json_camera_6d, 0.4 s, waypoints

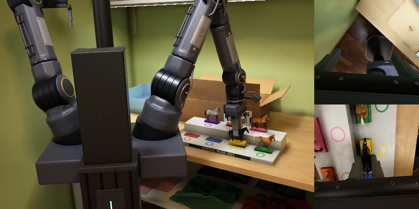R 319 109 1254, 12 96 25, -56 27 -78, 18. L -444 -353 1395, 4 95 30, 100 -5 3, 110. Base. Camera 565, -4 -95 -30
{"right": {"position": [0.319, 0.109, 1.254], "rotation": [0.817, 0.049, -0.574, -0.564, 0.271, -0.780], "gripper": 0.018}, "left": {"position": [-0.444, -0.353, 1.395], "rotation": [-0.042, -0.295, 0.954, 0.998, -0.053, 0.027], "gripper": 0.110}, "base": [0.000, 0.000, 0.000]}

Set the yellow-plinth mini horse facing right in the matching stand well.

{"right": {"position": [0.319, 0.115, 1.256], "rotation": [0.821, 0.086, -0.564, -0.564, 0.270, -0.780], "gripper": 0.012}, "left": {"position": [-0.443, -0.353, 1.395], "rotation": [-0.042, -0.296, 0.954, 0.998, -0.054, 0.027], "gripper": 0.110}, "base": [0.000, 0.000, 0.001]}
